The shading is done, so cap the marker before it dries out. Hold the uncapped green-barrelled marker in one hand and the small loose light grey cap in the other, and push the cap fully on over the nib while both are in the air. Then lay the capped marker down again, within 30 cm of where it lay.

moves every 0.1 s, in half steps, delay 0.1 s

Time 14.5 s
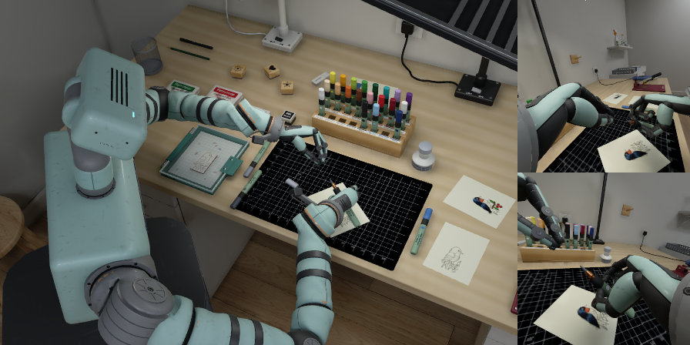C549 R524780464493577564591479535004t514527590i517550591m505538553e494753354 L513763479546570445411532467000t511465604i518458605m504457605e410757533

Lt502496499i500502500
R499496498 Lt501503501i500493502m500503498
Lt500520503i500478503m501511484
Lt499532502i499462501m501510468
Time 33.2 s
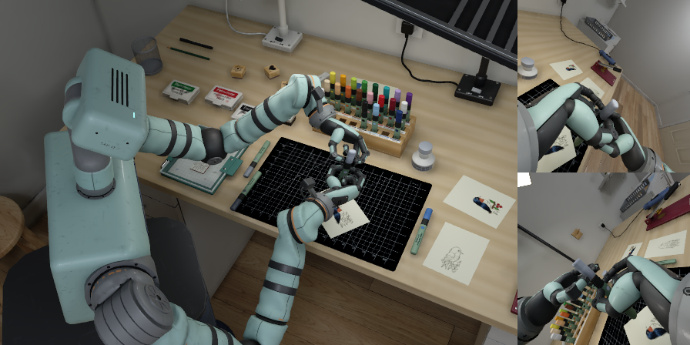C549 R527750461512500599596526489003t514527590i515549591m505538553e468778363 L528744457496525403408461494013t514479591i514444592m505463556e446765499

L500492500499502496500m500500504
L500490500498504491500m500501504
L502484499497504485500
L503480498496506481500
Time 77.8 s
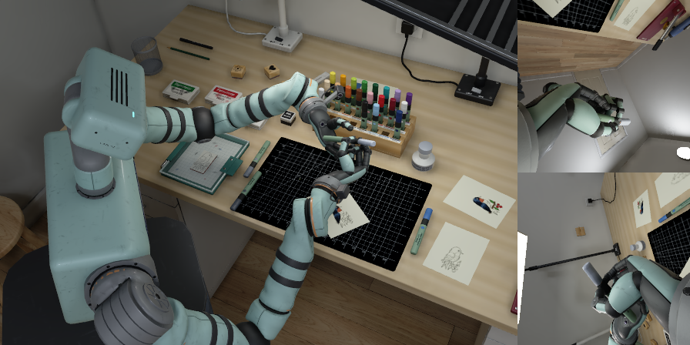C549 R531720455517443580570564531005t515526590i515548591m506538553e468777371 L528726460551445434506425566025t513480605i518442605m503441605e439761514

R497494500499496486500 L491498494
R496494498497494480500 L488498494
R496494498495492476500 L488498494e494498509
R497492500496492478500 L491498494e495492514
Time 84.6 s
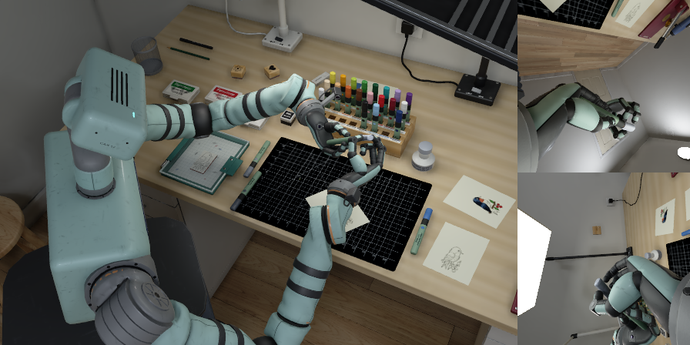C549 R534714450505442581580551532008t515524591i515554592m506537562e476772362 L526725458551445434506425566005t512470605i517452606m503452605e438759517

R497496500497504502500t500502500i500495500
Rt500502500i500497500
Rt500503497i501495497
Rt501509495i502491494m500500497
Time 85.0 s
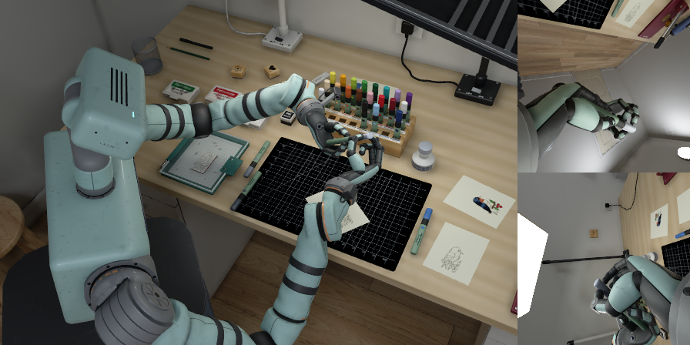C549 R534714450507443582580552529006t514525591i515551592m506537562e476773364 L526725458551445434506425566005t512470605i517452606m503452605e438759517

Rt502514492i503487491
Ri502488493
R499496498t502514494i503487494m500500497
Ri502487493
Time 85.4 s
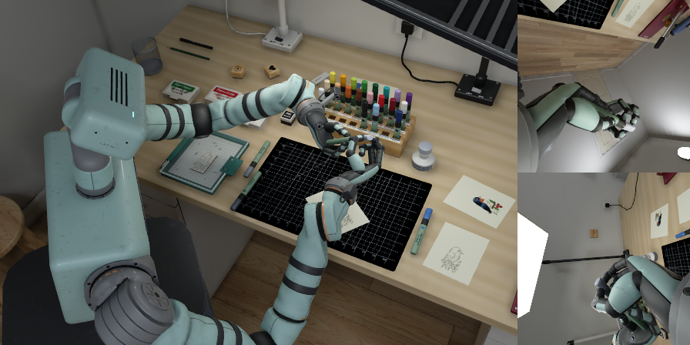C549 R534713450507443582580552529003t515527589i517549591m506537559e476773364 L526725458551445434506425566005t512470605i517452606m503452605e438759517

Rm500500497
Rm500500497
hold
R496496498497506502500
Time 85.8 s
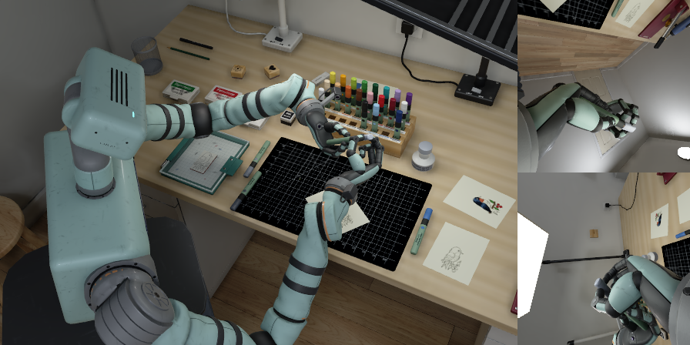C549 R534713450507443582580552529004t515527590i515549591m506537555e476773364 L526725458551445434506425566005t512470605i517452606m503452605e438759517

R496496498491512504500m500501498
R494496499488514504500
R494496499488514504500
R496498501
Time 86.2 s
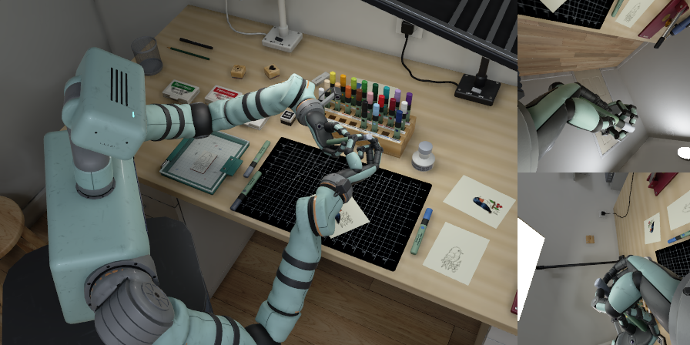C549 R534714450517450585581557517004t515527590i515549591m506538553e473774370 L526725458551445434506425566005t512470605i517452606m503452605e438759517

R495502504
R494504502
R492504503
L499494496
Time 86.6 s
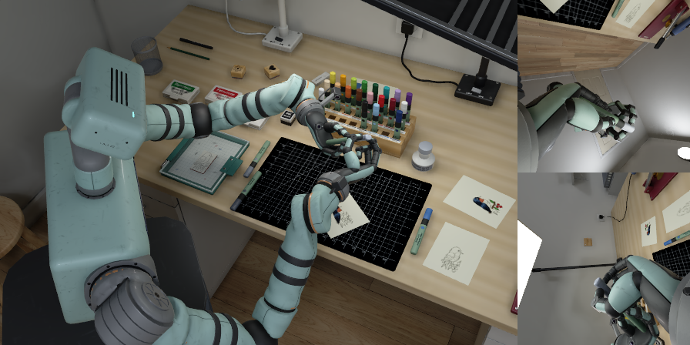C549 R534715451518451585581557516004t516527590i515549591m506538553e472774371 L525725458551445434506425566005t512470605i517452606m503452605e437759517

hold
R496500501500500500500
hold
hold
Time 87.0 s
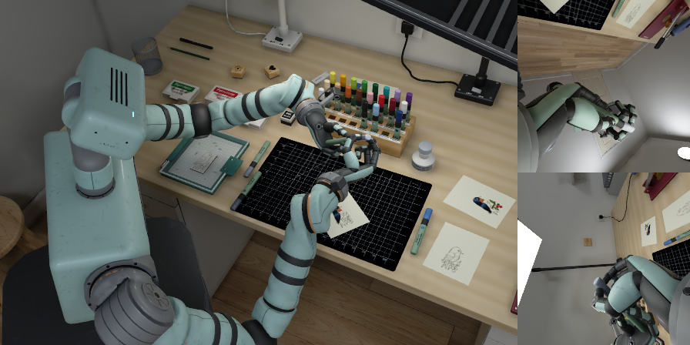C549 R534715451518451585581557516004t516527590i515549591m506538553e472774371 L525726458551445434506425566005t512470605i517452606m503452605e437760517

R494500502 Li500511496m500505497
R491502504
R489504505
R490504507
hold
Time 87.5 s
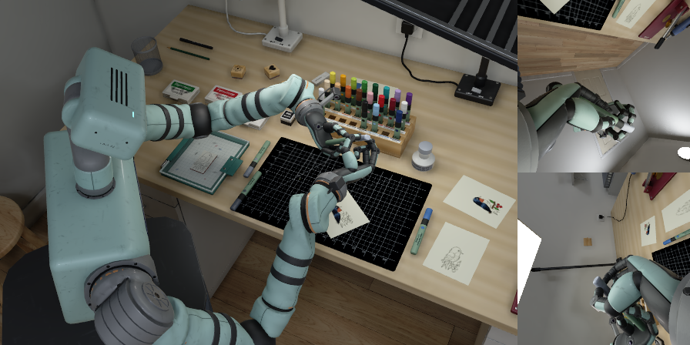C549 R533715452518451585581557516004t517527590i515549591m506538553e471775372 L525726458551445434506425566005t512470605i518452606m503452605e437760517

R494502502
R494502502
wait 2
R497498500t498513493i503487492
R500494497
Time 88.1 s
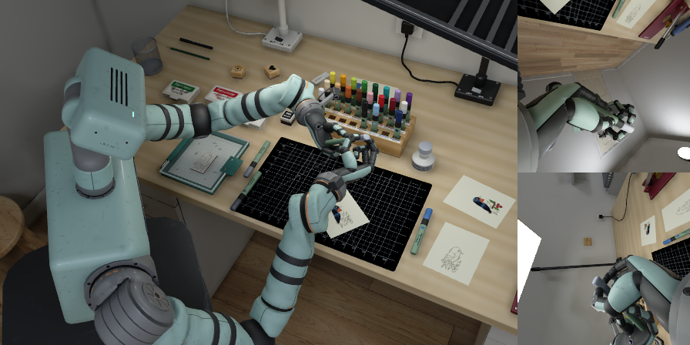C549 R533715452518451585581557516004t517527590i515549591m506538553e471775371 L525726458551445434506425566005t512470605i518452606m503452605e437760517

R501494494
R501494494
R501492494
hold
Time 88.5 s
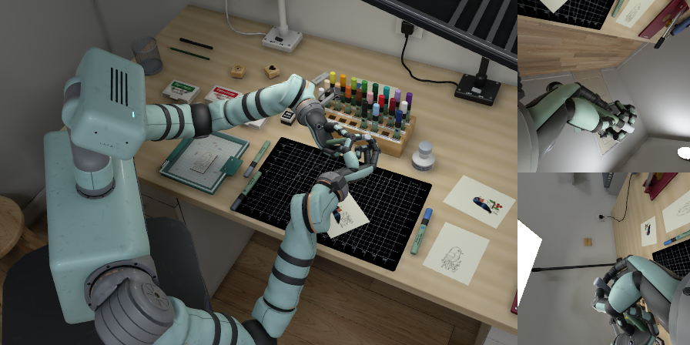C549 R534714451518451585581557516004t515527590i515549591m506538553e472774371 L526725458551445434506425566005t512470605i518452606m503452605e437759517

R499494496
hold
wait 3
R500494497
R501494494e511496492
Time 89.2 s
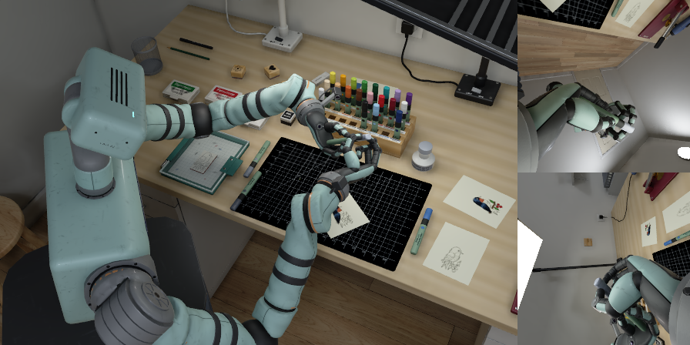C549 R534714451518451585581557516004t514527590i515549591m506538553e472774371 L526725458551445434506425566005t512470605i518452606m503452605e438759516

R501494494
hold
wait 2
L499496498
hold
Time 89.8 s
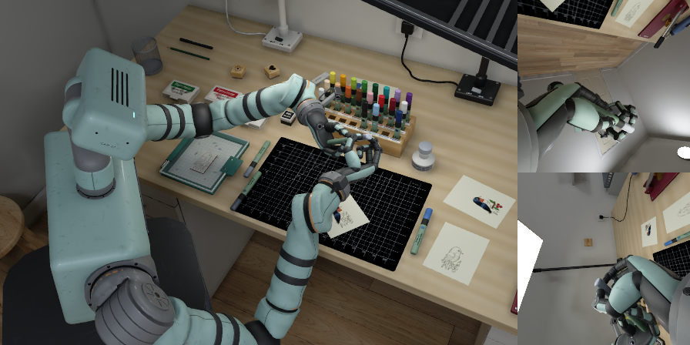C549 R534713450518451585581557516004t514527590i515549591m506538553e473774370 L526725458551445434506425566005t512470605i518452606m503452605e438759516

L496498498
hold
L499496498
Lt503485495
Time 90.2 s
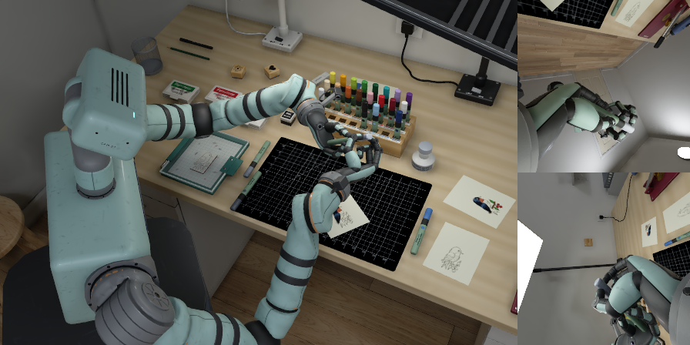C549 R534713450518451585581557516004t514527590i515549591m506538553e473774370 L526725457551445434506425566005t512470605i518452606m503452605e438759516

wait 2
Lt502489496i500508497m500503498
Lt500497499i500502499m500501499
Lt500501500i500499500m500499500
Lt500501500i499499500m500499500
Lt500502500i499498500m500498500
Lt500502500i500498500m500497500
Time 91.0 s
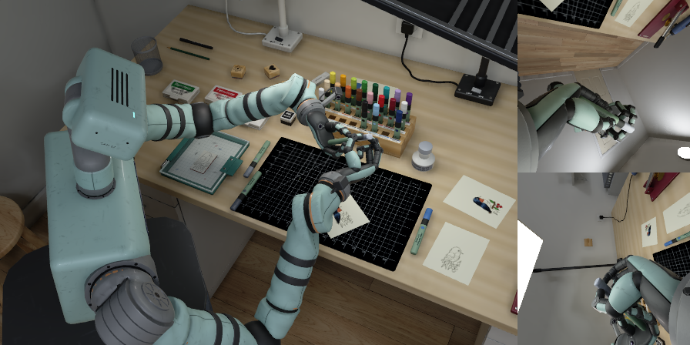C549 R534713450518451585581557516004t514527590i515549591m506538553e473774370 L526725457551445434506425566009t512472605i518450606m503451605e438759516

Lt500506500i500493499m500494500
Lt500510500i500489499m500489500
Lt500514499i500486499m500486500
Li500490500
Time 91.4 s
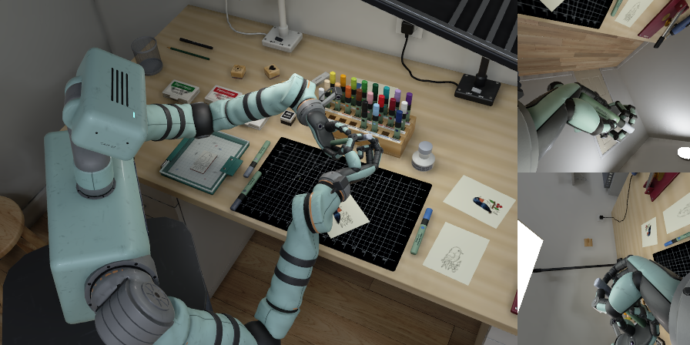C549 R534713450518451585581557516004t514527590i515549591m506538553e473774370 L526725457551445434506425566024t512479605i518442605m503442605e438759516

Lt501506500m501495500
hold
hold
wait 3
Rt502513494 L497498500
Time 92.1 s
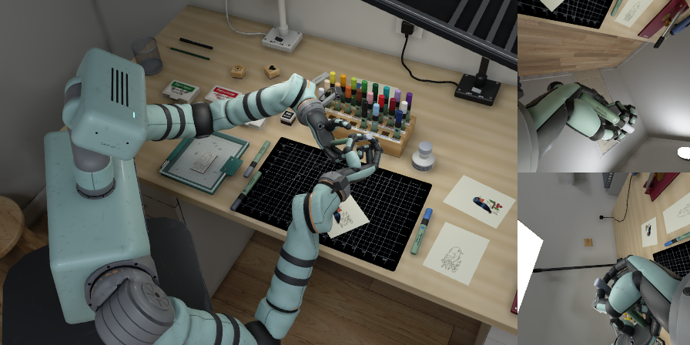C549 R534713450518451585581557516004t514527590i515549591m506538553e473774370 L526725457551445434506425566040t513487605i518434605m504435605e438759516

L494500502
R498496497 L491504504
R502490493 L487510509
R508484487 L483516515
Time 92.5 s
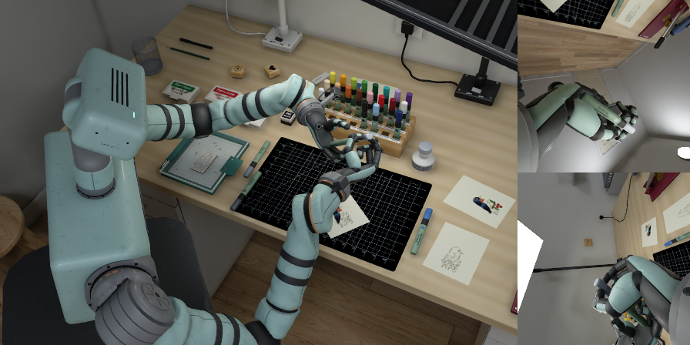C549 R535713450518451585581557516004t514527590i515549591m506538553e474773370 L525726459551445434505425566040t513487605i518434605m504435605e436760517

R513476481499500498500 L477524522
R516472478498498497500 L470528530500498500500
R513480481490494490500 L463528537500494500500
R503494488481490481500 L458526544500492500500
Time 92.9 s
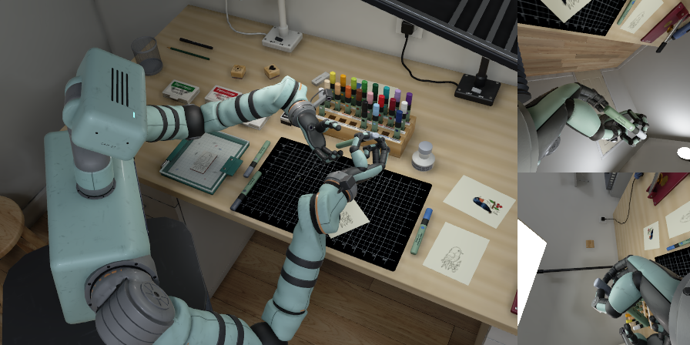C549 R538709446516452586582555516004t514527590i515549591m506538553e480769365 L520732465552445435505425566040t513487605i518434605m504435605e427764520

R492508499474486475500 L456514548500488500500
R483520507470484470500 L455502550500482500500e436514515
R477526512468484469500 L456494552500478500500e431506518
R476530515468482469500 L456488552500474497500e426484534
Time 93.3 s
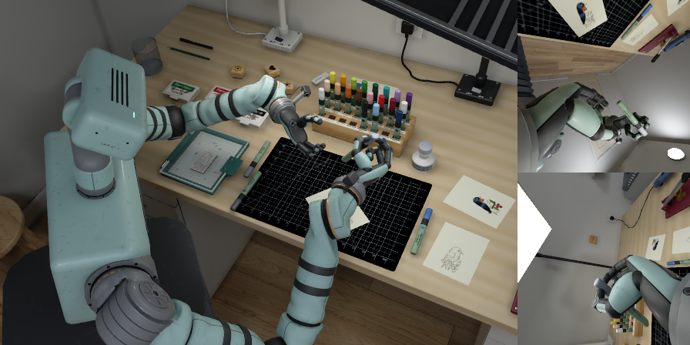C549 R535713447498470595590541515004t514527590i515549591m506538553e486764353 L510735476560446441497425566040t513487605i518434605m504435605e412766525

R475532516469482468500 L456482552500474497500e423466544
R475534516468482469500 L458482551500474500500e427466536
R474534519468482469500 L463482544500476500500e437470526
R474536519468482469500 L470484534499482498500e448470521
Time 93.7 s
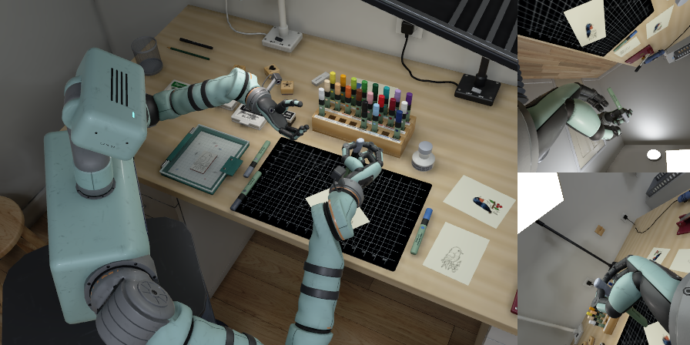C549 R529721452481497598595523519004t514527590i515549591m506538553e491756346 L501732489570446454483425564040t513487605i518434605m504435605e395758533

R473536517468482469500 L479488523499488498500e465474516
R471536519468482469500 L485490513500490500500e477482509
R473538520468482469500 L492494506e491494504
R471538521469482468500 Le502500499
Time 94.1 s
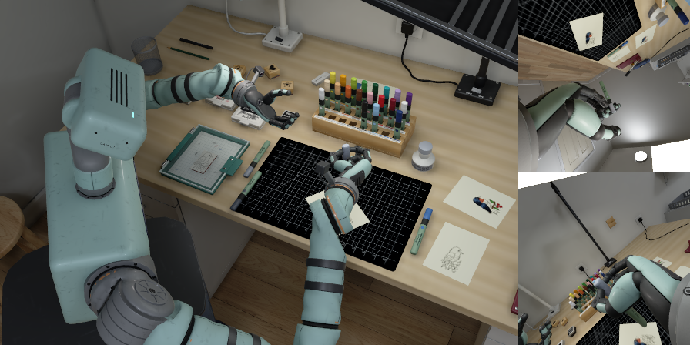C549 R523731456471526592596505529004t514527590i515549591m506538553e495749344 L497730494574445462477425562040t513487605i518434605m504435605e388753536

R471540521468484469500
R471540521468484469500
R468542521468482469500
R468542521468482469500
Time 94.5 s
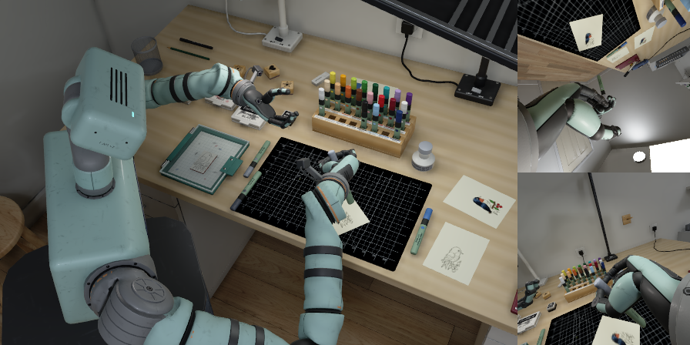C549 R517742461469555578590491542004t514527590i515549591m506538553e498744348 L497730494574445462477425562040t513487605i518434605m504435605e388754536

R469546522468482469500
R468548524469482468500
R468550524469484468500
R467552522468484469500
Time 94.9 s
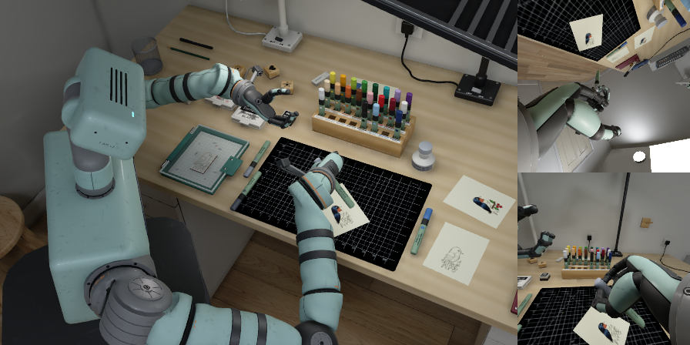C549 R511755466477579557580482557004t514527590i515549591m506538553e500741356 L497730494574445462477425562040t513487605i518434605m504435605e388754536

R467556522468482469500
R468562524469482471500
R468568524469484471500e497498554
R468574521469484468500e491502556
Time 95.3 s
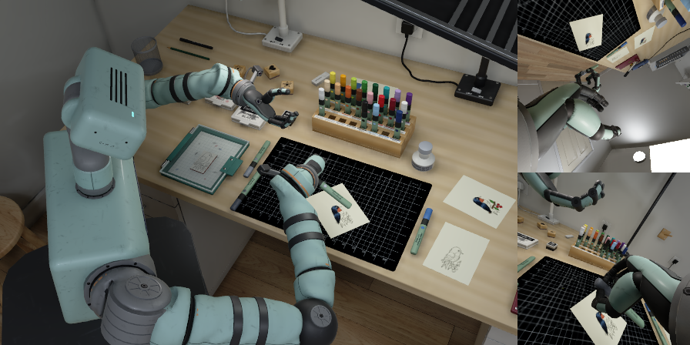C549 R504769471491594533567481571004t514527590i515549591m506538553e500740367 L497730494574445462477425562040t513487605i518434605m504435605e388754536

R470580520471484471500e485514553
R473582517475486476500e480520550
R479576513483492483500e478524538
R488562507489494488500
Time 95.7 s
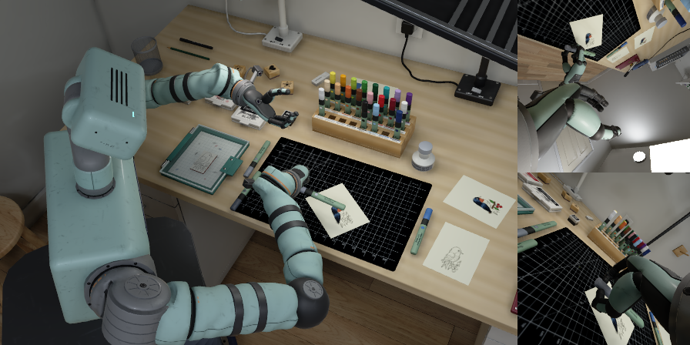C549 R499788475508599513555484582004t514527590i515549591m506538553e496744377 L497730494574445462477425562040t513487605i518434605m504435605e389754536

R491548502
R494536499499500498500
R499524498
R499512498
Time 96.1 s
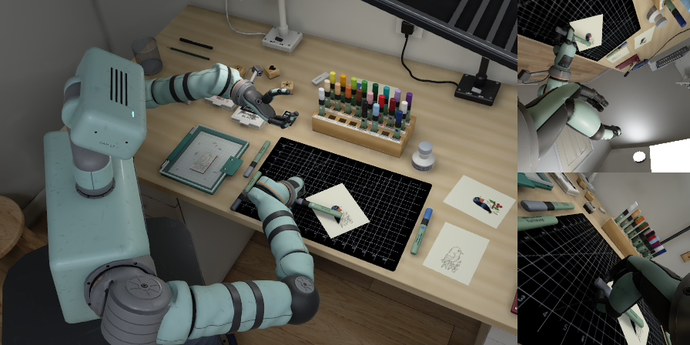C549 R497799476512599509553486583004t514527590i515549591m506538553e493749379 L497730494574445462477425562040t513487605i518434605m504435605e389754536

R499504498
hold
hold
Rt502509496i502490495
R499500498t501503499i501497499
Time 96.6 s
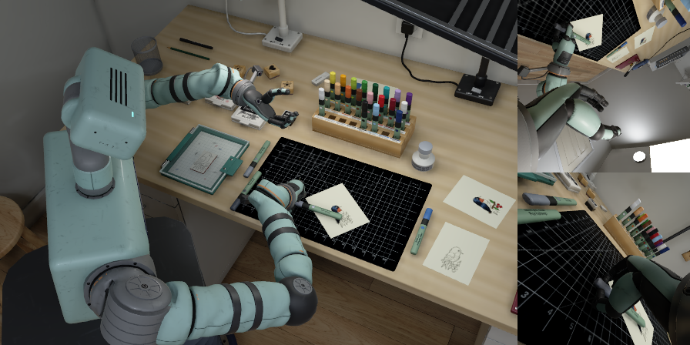C549 R497800476512599510553486583004t514527589i515549591m506538553e493749379 L497730494574445462477425562040t513487605i518434605m504435605e389754536

R498498497t500499500i500501500
R498494497t500499500
R499486498t499498500i499501499
R498476497502498499500t499497500i499501499
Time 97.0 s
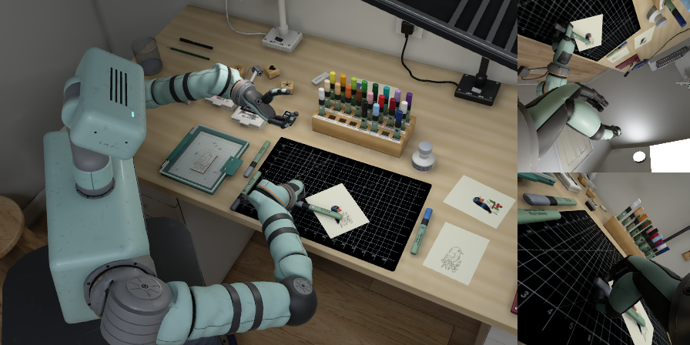C549 R497800476512599509553486583007t515525590i515551592m506538553e493749379 L497730494574445462477425562040t513487605i518434605m504435605e389754536

R497460492506498495500t499493501i499507499m500500502
R493444488511500492500t499488501i498513500m500499505e513488481
R489434481517502490500i498512500m500498506e513492471
R487432475525500487500t500495500m500499506
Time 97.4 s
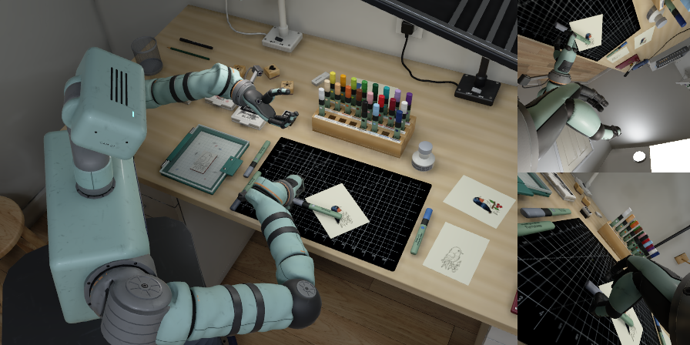C549 R496790474516597516552478583020t513516591i514561591m506537556e496747374 L497730494574445461477425562040t513487605i518434605m504435605e389754536

R485440473528500484500i500503500m499500504
R485450473528500484500m499501503
R483458473528500484500
R483462473528500484500m500500501
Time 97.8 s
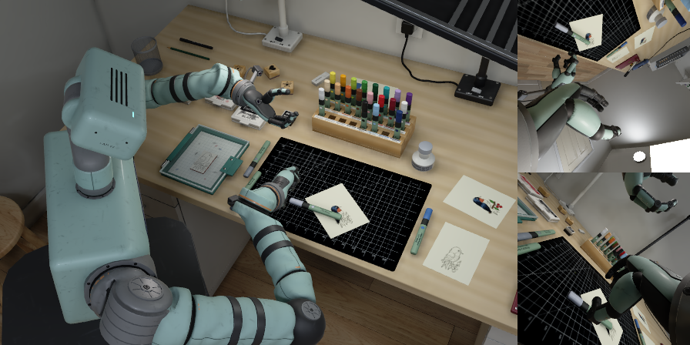C549 R494778469527590535548456575025t513513590i514565591m505537561e495752364 L497730494574445461477425562040t513487605i518434605m504435605e389754536

R487470475525500484500e490520465
R489476481522500486500
R492482486516500491500
R493488490511500495500
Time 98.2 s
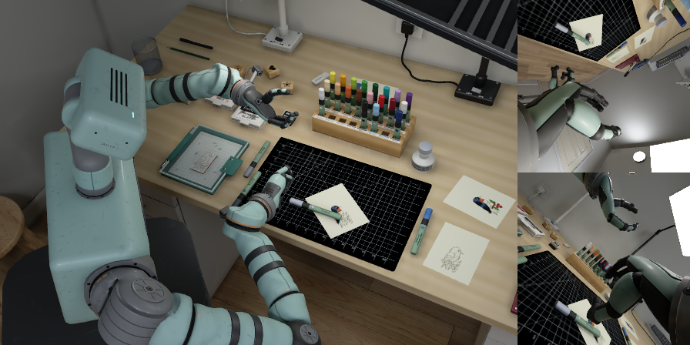C549 R492772465536579551543438566025t513513590i514566591m505536562e492756358 L497730494574445461477425562040t513487605i518434605m504435605e389754536

R495494494
hold
hold
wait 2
R500496497
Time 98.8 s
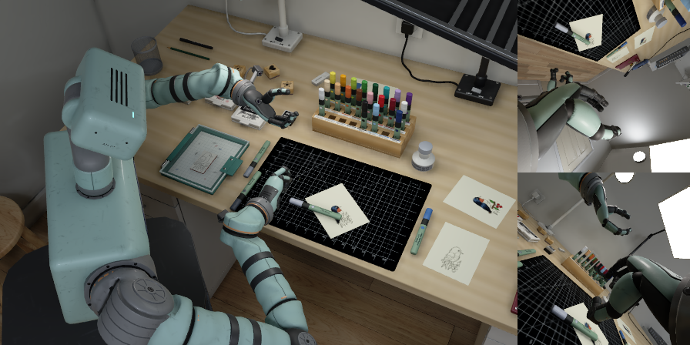C549 R491771465537576553542435564025t513513590i514566591m505536562e492757357 L497730494574445462477425562040t513487605i518434605m504435605e389754536

hold
hold
R499498498
hold
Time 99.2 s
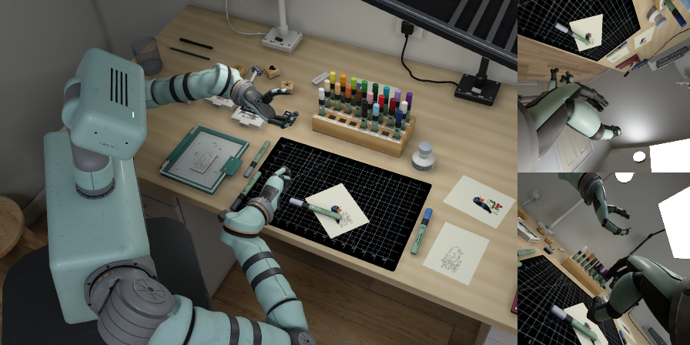C549 R491771465537576553542435564025t513513590i514566591m505536562e492757356 L497730494574445462477425562040t513487605i518434605m504435605e389754536

hold
hold
hold
hold
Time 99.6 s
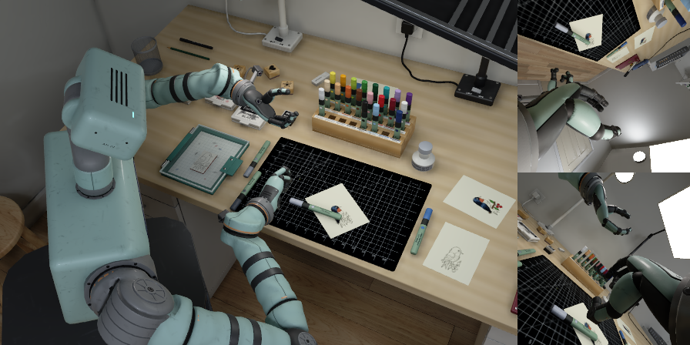C549 R491771465537576553542435564025t513513590i514566591m505536562e492757357 L497730494574445462477425562040t513487605i518434605m504435605e389754536

done
